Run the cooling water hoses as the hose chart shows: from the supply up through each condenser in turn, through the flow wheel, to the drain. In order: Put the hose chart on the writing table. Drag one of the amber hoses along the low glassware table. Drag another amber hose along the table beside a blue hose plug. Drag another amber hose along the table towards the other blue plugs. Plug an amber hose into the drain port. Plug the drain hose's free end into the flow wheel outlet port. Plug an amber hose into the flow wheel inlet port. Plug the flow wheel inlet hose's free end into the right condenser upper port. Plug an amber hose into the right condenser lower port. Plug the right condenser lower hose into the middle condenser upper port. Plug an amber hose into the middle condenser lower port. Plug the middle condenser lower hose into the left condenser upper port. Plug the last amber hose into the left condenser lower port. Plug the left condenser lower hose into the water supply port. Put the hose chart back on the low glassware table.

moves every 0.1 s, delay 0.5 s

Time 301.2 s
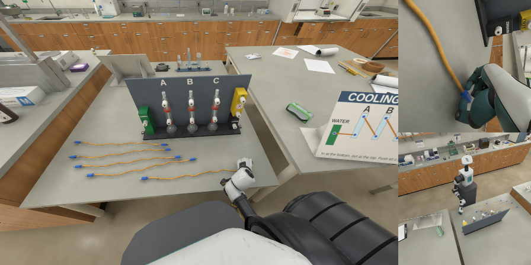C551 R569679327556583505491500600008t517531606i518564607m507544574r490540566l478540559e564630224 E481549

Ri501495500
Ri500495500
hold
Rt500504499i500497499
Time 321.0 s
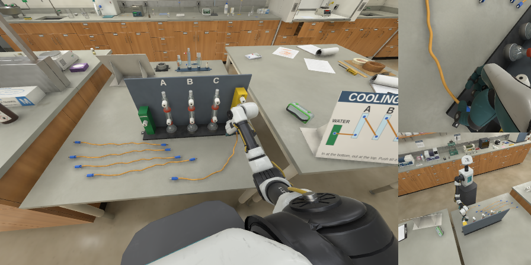C551 R557656375545582534413550495014t517526607i517568608m506544574r490540566l479539560e564621287 E481549

B481521520
B473528527
B470532530
B471531529
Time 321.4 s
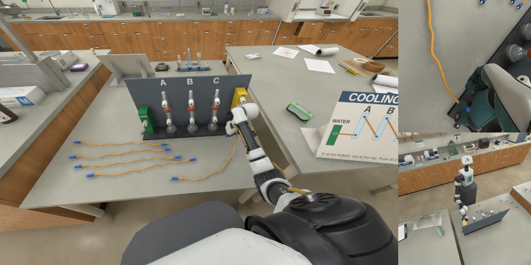C551 R557657374545583534413550495014t517526607i517568608m506544574r490540566l479539560e564621286 E481549

B477524523
B486514514
B494507507
B493510509
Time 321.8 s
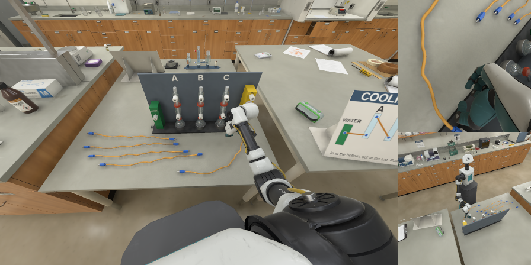C551 R557656374545582534413550495014t517526607i517568608m506544574r490540566l479539560e564622286 E481549

B485520517
B478530526
B474535530
B474535529
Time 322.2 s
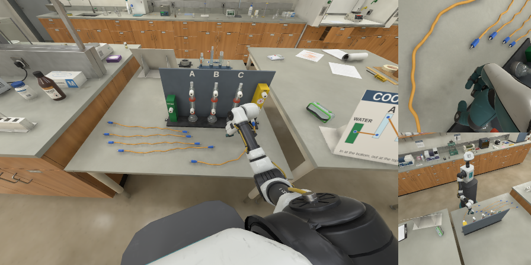C551 R558656375545582534413550495014t517526607i517568608m506544574r490540566l479539560e566621289 E481549

B478529525
B486519517
hold
hold
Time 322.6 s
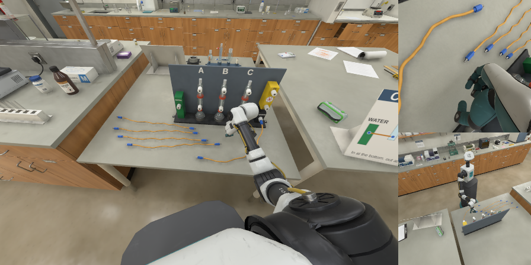C551 R557655374545582534414550495014t517526607i517568608m506544574r490540566l479539560e567622288 E481549

hold
R499498500
hold
hold
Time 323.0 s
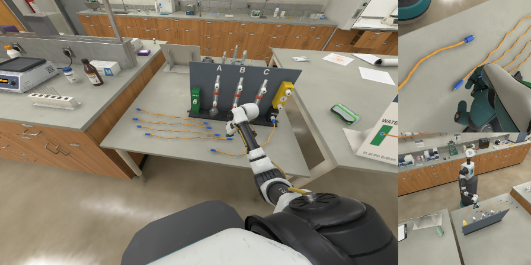C550 R559656376545582534414550495014t517526607i517568608m506544574r490540566l479539560e566621289 E481549

hold
hold
hold
hold
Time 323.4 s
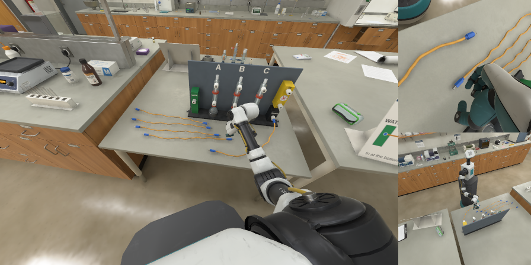C551 R557656374545583534413550495014t517526607i517568608m506544574r490540566l479539560e564621287 E481549

R499497499
R497492498500502501500
R494488496500505502500
R491489495501510504500
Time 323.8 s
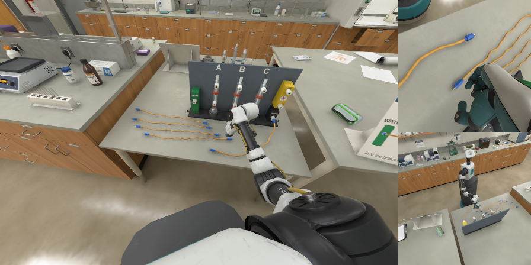C551 R558656375545583534413550495014t517526607i517568608m506544574r490540566l479539560e565621287 E481549

R488495493501513506500
R486500491500516507500
R485504490500517508500
R484505491500518508500
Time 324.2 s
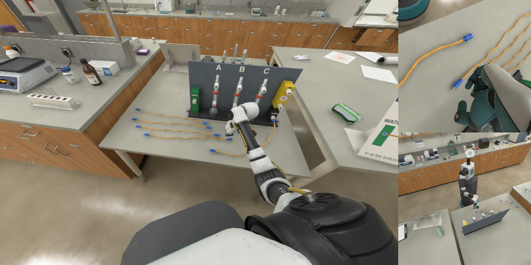C551 R557654374545583532413548497014t517526607i517568608m506544574r490540566l479539560e565621287 E481549

R484506491500518509500
R485506491500518509500
R486507491499517509500
R486506492499517509500
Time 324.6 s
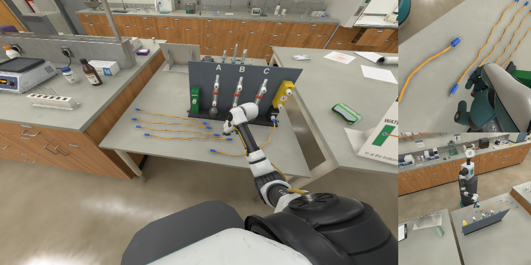C551 R551654371543587523410540517014t517526607i517568608m506544574r490540566l479539560e564623284 E481549

R486506492500517509500
R487504493500517509500
R488504493499518509500
R489503493499518509500
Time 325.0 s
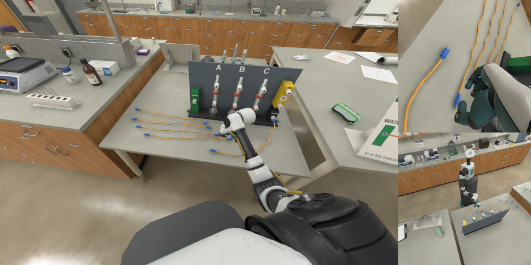C551 R545658367536593512413528540014t517526607i517568608m506544574r490540566l479539560e563626280 E481549

R490503494500517509500
R491503495500517510500
R491502495499517510500
R492501495499517509500
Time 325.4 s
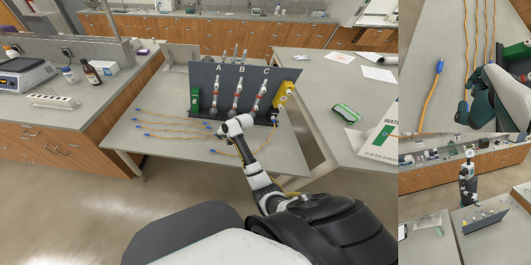C551 R539660364525597503423518561014t517526607i517568608m506544574r490540566l479539560e562628275 E481549

R493501495500517509500
R494501495500517510500
R495500496500517510500
R495500496499517510500
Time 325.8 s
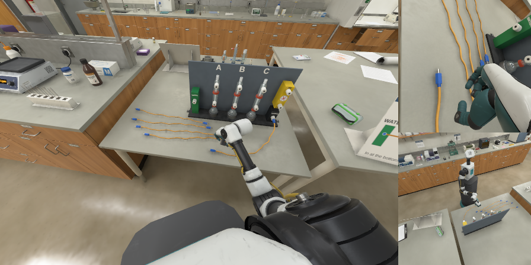C551 R535662362511599497439509579014t517526607i517568608m506544574r490540566l479539560e562630270 E481549

R495500496499516510500
R495499497500516511500
R496499496500516511500
R496499496500516511500
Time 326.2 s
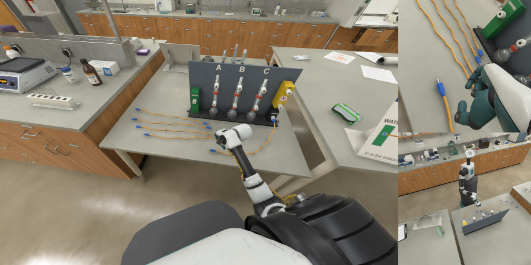C551 R532663360496600496460502591014t517526607i517568608m506544574r490540566l479539560e563631265 E481549

R496499496499516512500
R496500497499516512500
R497501497500515512500
R496502497500514511500
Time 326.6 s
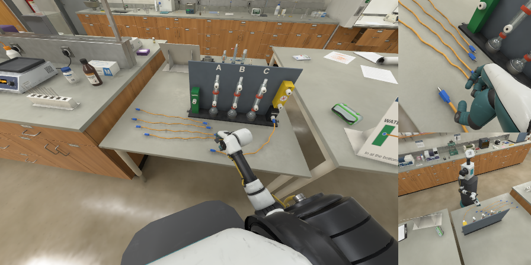C551 R530663359479598498482498598014t517526607i517568608m506544574r490540566l479539560e563632260 E481549

R496504497500512510500
R495508498500509508500
R496511498500506505500
R497508499
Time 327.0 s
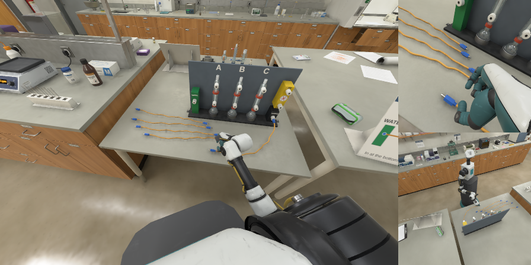C551 R528664358463593504506498600014t517526607i517568608m506544574r490540566l479539560e563633254 E481549

hold
R499498500
hold
hold
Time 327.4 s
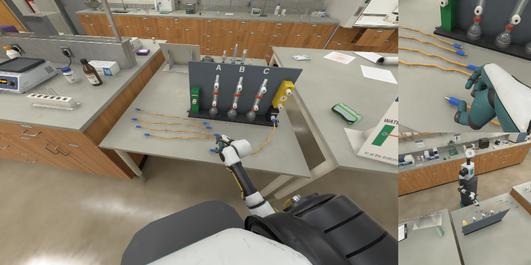C551 R526667357453588509520500598014t517526607i517568608m506544574r490540566l479539560e561634250 E481549

R497507500
R495516501500501500500
R494522502
R493523501500501500500
R494519501
R496513500
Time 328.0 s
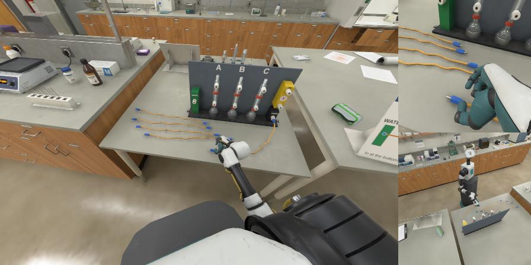C551 R525669357452587510520500598014t517526607i517568608m506544574r490540566l479539560e560634250 E481549

R498504500
hold
hold
Rt500504500i500495500
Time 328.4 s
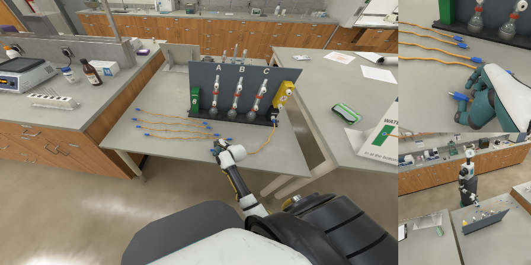C551 R523677358452587510521500598014t517526607i517568608m506544574r490540566l479539560e555635250 E481549

hold
Rt500504500
Ri501495500
Rt500502500i501495500
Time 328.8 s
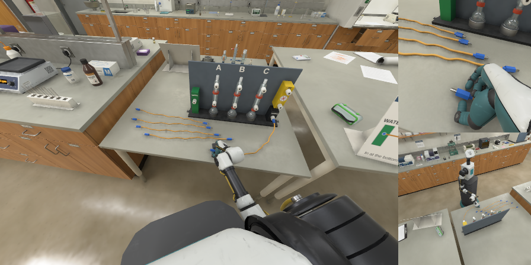C551 R523679358453587510521500598014t517527606i517568608m506544574r490540566l479539560e554635250 E481549

Rt500502500i501495500
Rt500503500i500499500
Rt500503498i500495497l500500499
Rt501512494i502487493m500500497r500500498l500500497
Rt502519489i504481488r500500497l501500497
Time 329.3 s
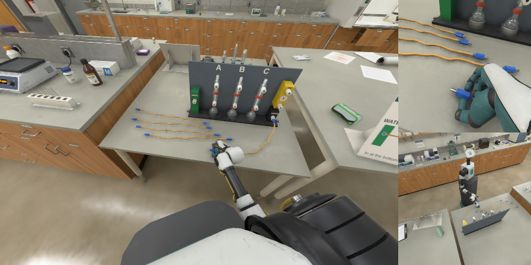C551 R523679358453587510521500598007t518531606i518561608m506544574r490540566l479539560e554635250 E481549

Rt501516492i503484491m500500497
R499495500t501511495i502489495m500500497r500500497l501501497
R499489500t501509496i501492497m500500497r500500497
R499481500m500500497
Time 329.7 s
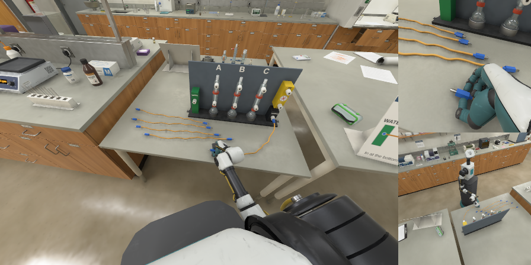C551 R523679358453587510521500598005t518532606i518560608m506544574r490540566l478539560e554635250 E481549

R499476500i502491496m500500497r500500497l500500498
R499477500
R500481500t501510495m500500497r500501497l500500498
R500489500
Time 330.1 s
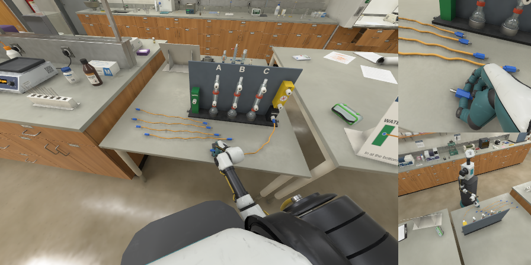C551 R523678358452587510521500598003t517533607i519557607m506544569r490540561l479540555e555635250 E481549

Rm500500497l500501498
hold
Rm500501498r500501499
R499498499
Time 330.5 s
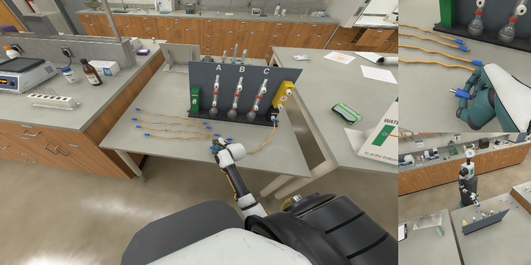C551 R523670358453587510521500598003t517533607i519558607m506544566r490540559l479540553e556635250 E481549

B500498500
Rt502510494m500501500r499501499l500501499 B499493500
B497485500
B496477501
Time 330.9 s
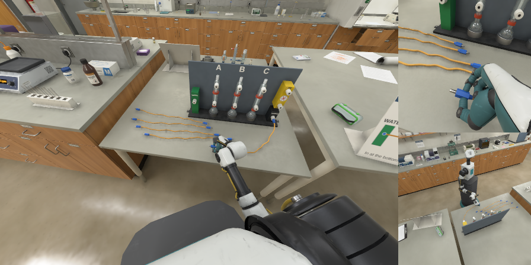C551 R523669358452587510521500598003t517533607i520557607m506544563r490541557l478541551e556635251 E481549

B495470501
B493464501
R500499500 B493459501
B493456501
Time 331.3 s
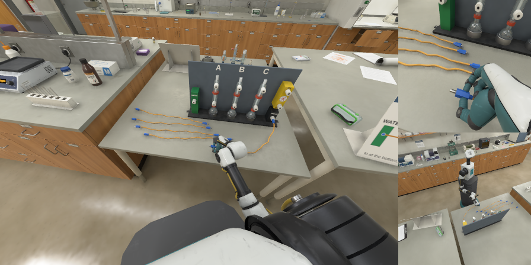C551 R524668358453588510521500598004t517533607i520558607m506545563r490542556l478542551e559635251 E481549

B492455501
B492455502
B492456502
B493459501
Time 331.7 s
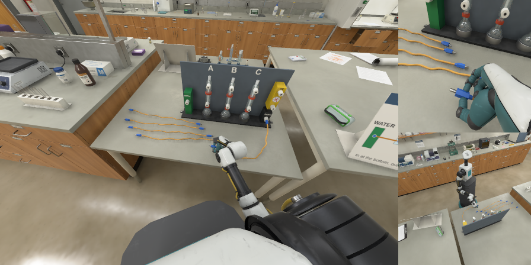C551 R523669358452587510521500598004t518533607i520558607m506545563r490542556l478542551e557635251 E481549

B494464501
B495470501
B496477500
B497485500
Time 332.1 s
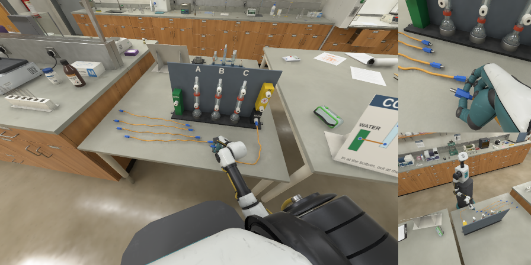C551 R523669358452587510521500598004t518533607i520558607m506545563r490542556l478542551e554635250 E481549

B498492500
hold
hold
hold
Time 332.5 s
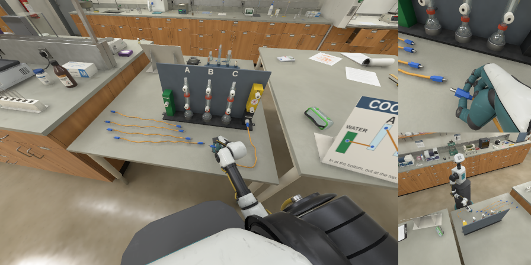C551 R522668358452587510521500598004t518533607i520558607m506545563r490542556l478542551e554635250 E481549

hold
hold
hold
hold
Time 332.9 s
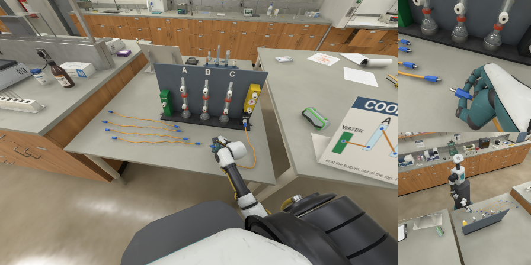C551 R522668358452587510521500598004t518533607i520558607m506545563r490542556l478542551e556635250 E481549

hold
hold
hold
hold
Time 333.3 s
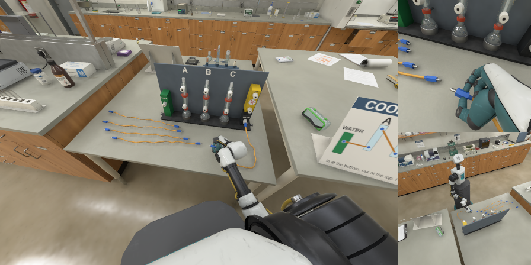C551 R523669358452587510521500598004t518533607i520558607m506545563r490542556l478542551e556635250 E481549

hold
hold
hold
hold
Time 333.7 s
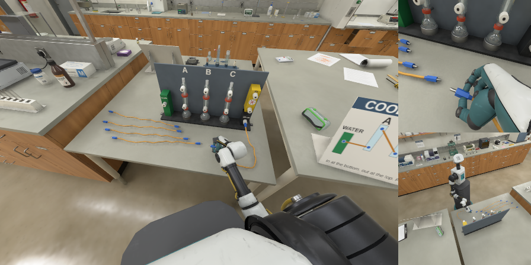C551 R523668358452587510521500598004t518533607i520558607m506545563r490542556l478542551e556635250 E481549

hold
R502491501499501501500
R504484503498503502500
R509482507496506505500
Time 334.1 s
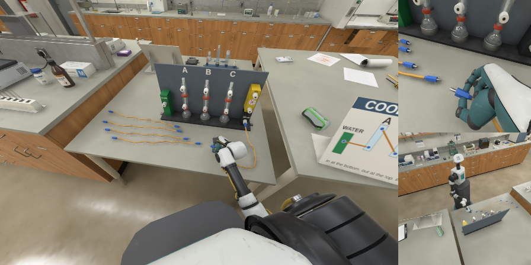C551 R523668358452587510521500598004t518533607i520558607m506545563r490542556l478542551e556635250 E481549

R513485510493509507500
R517489512491511508500t500512493i501489495r500501500
R519492513491513509500t500510494i501491496
R521493514491514510500t500512493i501489495
R521493514491514509500i502490495
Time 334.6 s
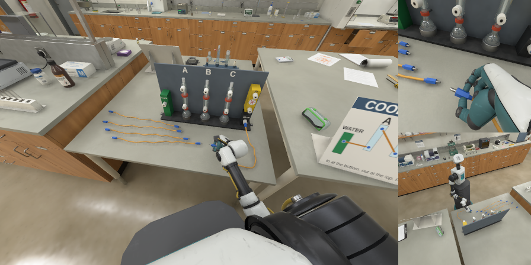C551 R524665359451586510524503597004t518533607i520558607m506545563r490542556l478542551e560634253 E481549

R521492514491514509500i502489494
R521491514491515509500t501514492i502487493
R522490513492515508500t501512493i501489494
R521489513492515508500i500490495r500500499
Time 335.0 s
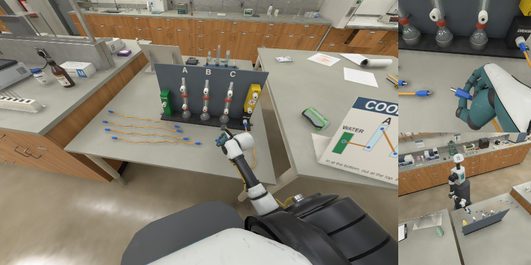C551 R531661364441581509539518590004t518533607i519557607m506545563r490543556l478542550e569630260 E481549

R521489512492515509500t502511494
R520489511492515509500t502513493i502488494
R520488511493515508500i502489494
R520487510492515508500t501510494i501491496
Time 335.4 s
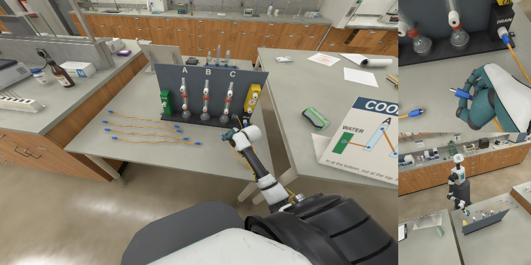C551 R540658371433573512553536577003t517533607i522557607m506545563r490543556l478542550e577625267 E481549

R520488509492515508500
R519488508492515508500
R520488508492516508500
R520487507493515508500
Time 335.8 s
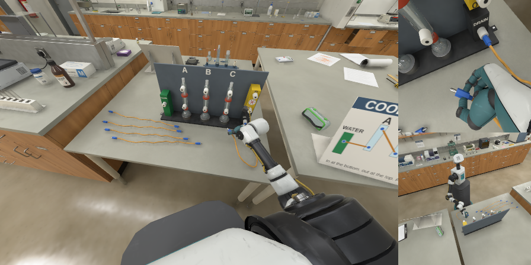C551 R550653377427565521563553556003t518533607i519557607m506545563r490543555l478542550e584619272 E481549

R520487507493515508500
R520488507492516507500
R520488508492516507500
R520487509493515507500
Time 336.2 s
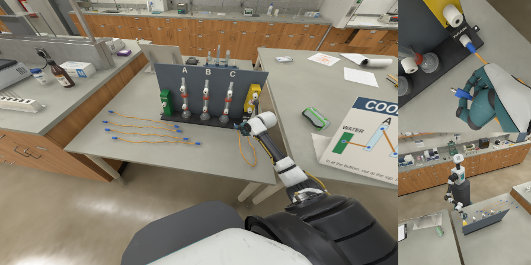C551 R557649380425560529566565537004t518533607i518557607m506545563r490543555l478542550e590613277 E481549

R519488511494514506500
R516489513495512505500
R510492513496507503500
R506495513498504502500
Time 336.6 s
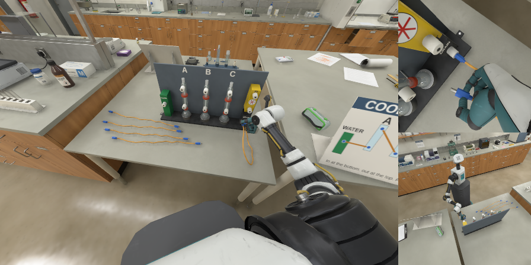C551 R566644384427555540564575514004t518533607i518557607m506545563r490543555l478542550e594607280 E481549

R502497508499502501500
R500498502
R499498499
hold
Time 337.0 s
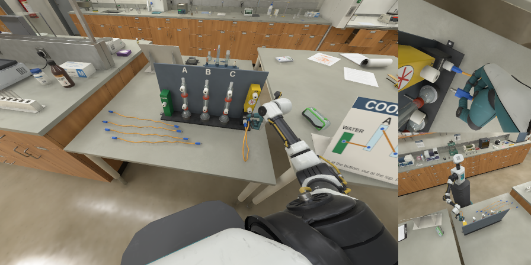C551 R574640390430553549558581496004t518533607i518557607m506545563r490543555l478542550e593604286 E481549

hold
hold
hold
hold
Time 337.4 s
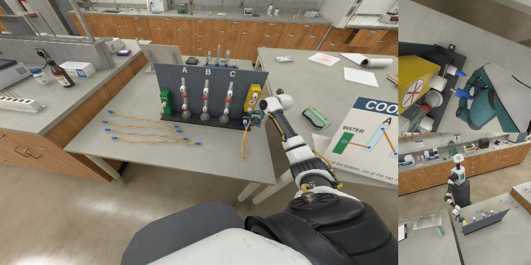C551 R575639393431552549557582493004t518533607i518557607m506545563r490543555l478542550e590604289 E481549

R501497501498499500500
R503497504497498500500
R502497505
R500498504
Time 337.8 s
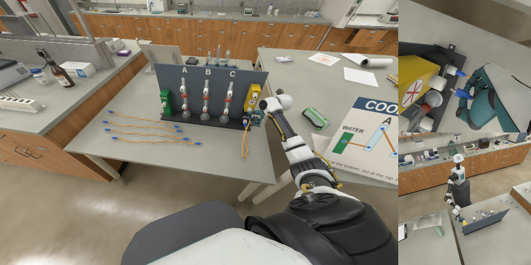C551 R575640393431552550557582493004t518533607i518557607m506545563r490543555l478542550e590604289 E481549

R500498504
R500498504
R500498504
R500497504
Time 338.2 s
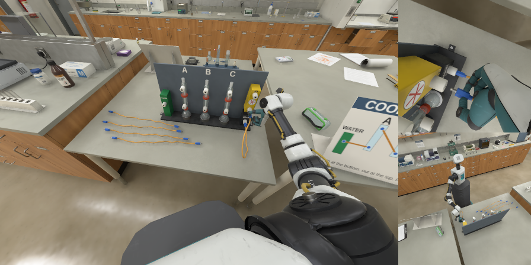C551 R576639394430554547557582492004t518533607i518557607m506545563r490543555l478542550e588604292 E481549

R500497504
R499496506t500511494i502489494
R499496507t501513493i503487493
R499496507t502515492i503485491
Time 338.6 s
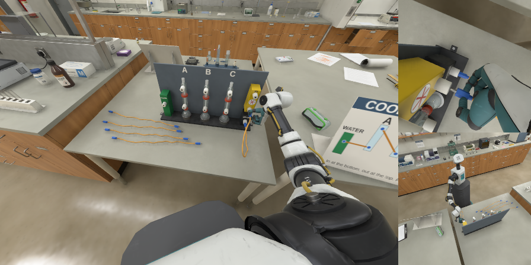C551 R576639396430554547557582492004t518533607i518557607m506545563r490543555l478542550e586604294 E481549

R498496505t503517491i504484490
Rt503518489i504482488
Rt503520488i504480487
hold
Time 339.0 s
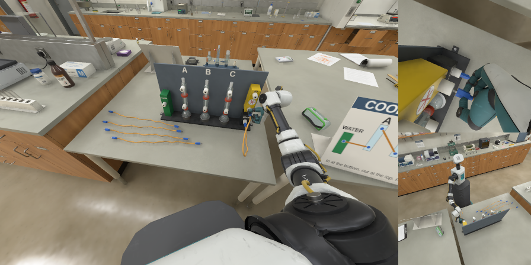C551 R576639398430554547557582492003t517533607i518558607m506545563r490543555l478542550e583603297 E481549

hold
Ri504480486
R498495504
R498495505
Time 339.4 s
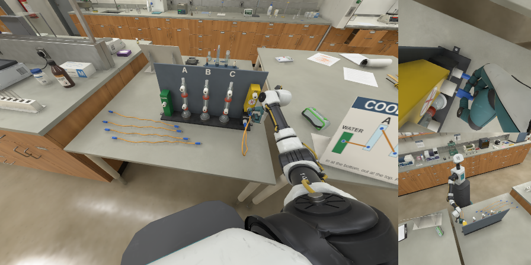C551 R576639399430554547557582491003t516534606i518558607m506545563r490543555l478542550e583603298 E481549

R498494507
R498493509
R498493511
R499493511t505519488i504480487
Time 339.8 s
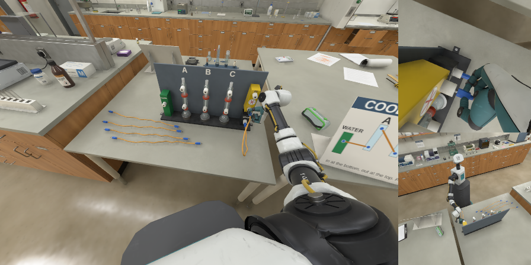C551 R576639399430554547557582491003t516534606i519558607m506545563r490543555l478542550e582603298 E481549

hold
R498494507
hold
R499495504
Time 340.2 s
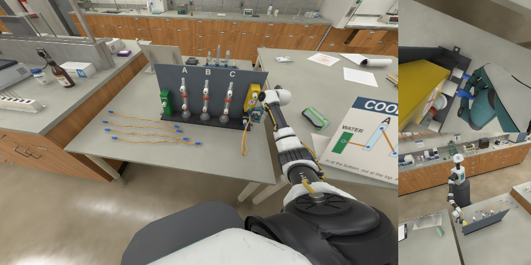C551 R576639400430554547557582490002t514535605i518558607m506545563r490543555l478542550e581603300 E481549

R499497500
R500498498
R500499497
R500499497
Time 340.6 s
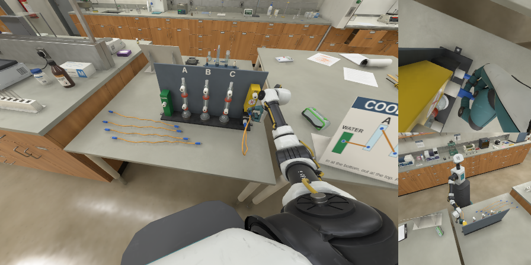C551 R576639401430554547557582491002t515535605i518558608m506545563r490543555l478542550e580602301 E481549

hold
hold
Rt501513493i502486492
Rt500503499i500496499
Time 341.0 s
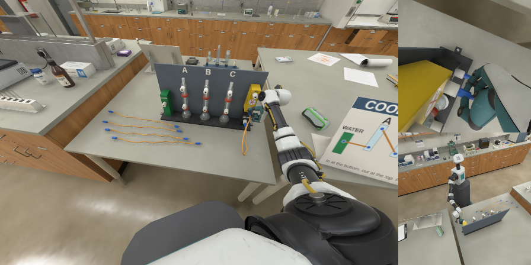C551 R576639400430554547557582492002t517535605i519558608m506545563r490543555l478542550e582603298 E481549

Rt500498500i499501500
Rt500497499i499503499
Rt500494499i499507499m500500501r500499501l500500501
Rt500491501i499509499m500499505r500498504l500498504
Rt500492501i498507500m500498507r500497505l501497504
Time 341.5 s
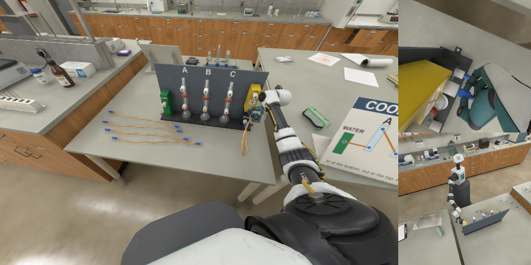C551 R576639399430554547557582492002t517534606i520558608m506545563r490543555l478542550e583603298 E481549

Rt500498500i499503500m500498508r500499506l501499504
R500496497m500500506l501498503
R505493492t500503500m500500504r500500502l501498503
R509489485m500500503r500500502l501499503
